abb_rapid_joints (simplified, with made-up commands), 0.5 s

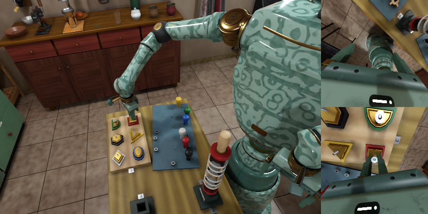R joints 63 71 -92 78 104 -66 33, 398 -523 61, -1 0 -100, -12 -99 0, 18. L joints 90 45 -104 142 102 -99 130, 282 157 220, 4 0 -100, 0 -100 0, 110. Torso joints 382. Base. Camera 687 140 810, -42 -58 -70, -78 63 -6
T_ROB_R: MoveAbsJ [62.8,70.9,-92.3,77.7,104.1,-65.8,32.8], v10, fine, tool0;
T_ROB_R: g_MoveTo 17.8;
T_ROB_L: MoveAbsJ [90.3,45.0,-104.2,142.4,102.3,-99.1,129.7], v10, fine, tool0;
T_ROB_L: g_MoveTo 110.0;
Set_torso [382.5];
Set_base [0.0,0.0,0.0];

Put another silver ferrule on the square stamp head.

T_ROB_R: MoveAbsJ [62.2,70.5,-92.3,77.1,103.8,-65.2,32.5], v10, fine, tool0;
T_ROB_R: g_MoveTo 30.8;
